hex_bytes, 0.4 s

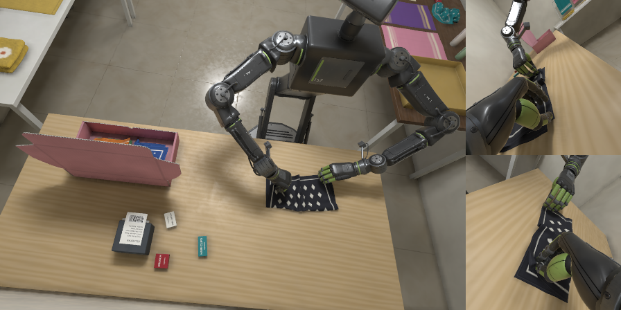R 303 1057 373, -2 100 -1, 100 1 -8, 0, tips 17 36 124, 22 50 125, 3 49 126, -13 47 121, -28 49 109. L 526 1060 416, -34 94 -3, 94 34 8, 24, tips 16 -28 124, 21 -66 125, 4 -66 125, -13 -67 121, -28 -69 109. Base. Camera 1082, 9 90 42, 100 -10 0

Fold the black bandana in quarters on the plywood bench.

7FA7B880C800800800FFF8008008008008008008008008008008008008008008007CA86F7E1800800800B3C800800800800800800800800800800800800800800800800800800
